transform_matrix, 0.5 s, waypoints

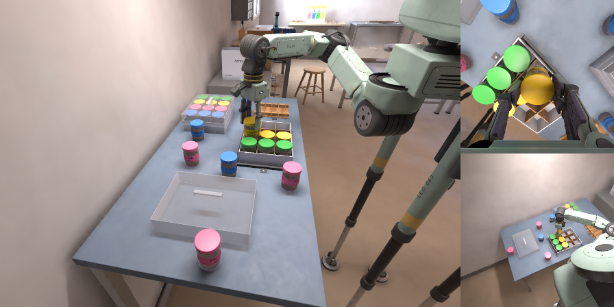R 607 -73 130, 0 0 -100, 73 -69 0, 54. Base. Camera 526 656 506, 18 -80 -58, -98 -21 -1
matrix: 0.687 0.726 0.000 0.607 0.726 -0.687 -0.002 -0.073 -0.002 0.002 -1.000 0.130; gripper: 0.054
base: 0.000 0.000 0.000

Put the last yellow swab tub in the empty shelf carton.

matrix: 0.687 0.726 0.001 0.607 0.726 -0.687 -0.003 -0.073 -0.001 0.002 -1.000 0.079; gripper: 0.052
